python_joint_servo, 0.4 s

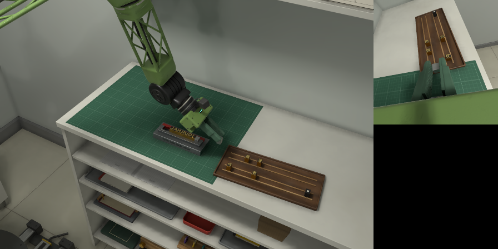R joints 0 59 103 -127 43 -17, 1006 -129 94, 61 -54 -58, -66 -75 0, 16. Torso joints 814. Base. Camera 664 -961 924, 20 73 -65, 97 -25 1
arm.servo_j([-0.002, 1.032, 1.806, -2.221, 0.746, -0.292])
arm.gripper.move(0.016)
torso.move(0.814)
base.move(0.000, 0.000, 0.000)

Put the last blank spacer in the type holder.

arm.servo_j([-0.106, 1.001, 1.954, -2.174, 0.842, -0.185])
arm.gripper.move(0.000)
